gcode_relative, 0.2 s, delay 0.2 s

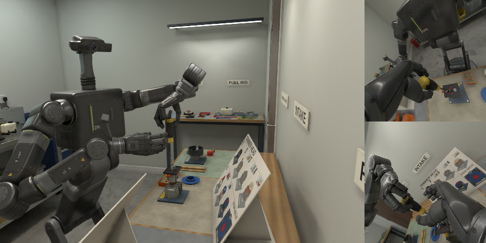R 383 -37 1180, 3 100 -2, 100 -3 1, 60, tips 15 9 124, 21 85 126, 4 84 125, -12 85 121, -28 87 109. L 394 37 1206, 0 0 -100, 85 52 0, 38, tips 15 -20 125, 24 -73 126, 7 -73 125, -10 -41 66, -21 -39 59. Base. Camera 928 -793 1420, -48 85 -20, 87 49 -3

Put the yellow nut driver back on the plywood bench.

T1 G91 G1 X0.0 Y0.0 Z0.0 A0.0 B0.0 C0.0 S60.8
T2 G91 G1 X0.1 Y0.2 Z6.0 A0.0 B0.0 C0.0 S39.3
T2 M100 (thumb) 0.1 2.1 0.0
T2 M100 (index) 0.0 -2.5 0.0
T2 M100 (middle) 0.0 -1.9 0.0
